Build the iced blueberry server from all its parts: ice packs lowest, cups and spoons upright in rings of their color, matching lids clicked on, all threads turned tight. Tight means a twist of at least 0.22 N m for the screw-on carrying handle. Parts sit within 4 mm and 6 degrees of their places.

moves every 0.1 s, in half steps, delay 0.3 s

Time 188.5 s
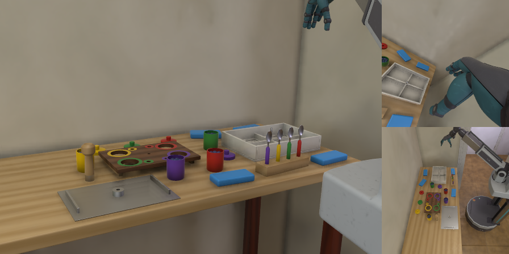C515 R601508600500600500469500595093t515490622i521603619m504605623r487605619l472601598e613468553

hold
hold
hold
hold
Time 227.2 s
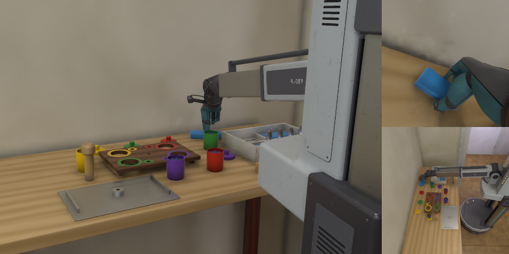C515 R516613642500600504493496600033t515507622i515575623m506536586r491531578l482532570e531558590

R507478495500498500500m500498496r500499496l502500496
R516456489500494500500t501516497i502481497m500499496r500499496
R534446474500488500500m500499496r500499496l501499496
R551446460500482500500m500499496r500499496l500499496
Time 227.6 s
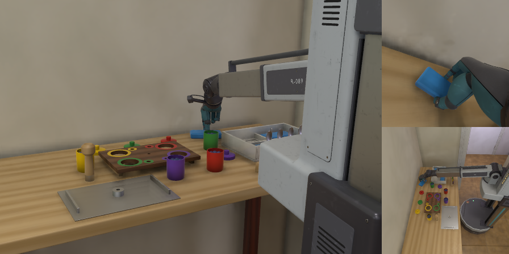C515 R516612641500600503492497600030t515509623i515575623m506534581r491530574l483531565e532556589

R562452453499478502500t500515497m500499496r500499496
R567460449499476502500m500499496r500499496l500500497
R568472447500476500500m500500496r500500496
R569480445500476500500
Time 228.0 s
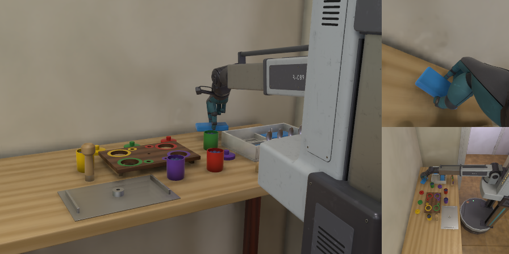C515 R524601635500600504482496598029t516510623i514575623m507532576r492529570l483530560e544547582

R572488445500476500500
R568498447498476499500t499515497m500501498r500500497
R556508456498478499500
R542514469500484500500
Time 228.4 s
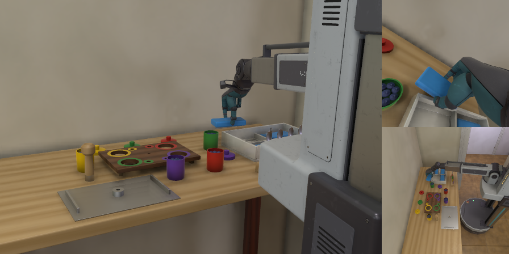C515 R539595623498600504464496593028t516510623i514575623m507532572r492528566l483530557e562543571

R523510484
R509504496498498499500
hold
hold
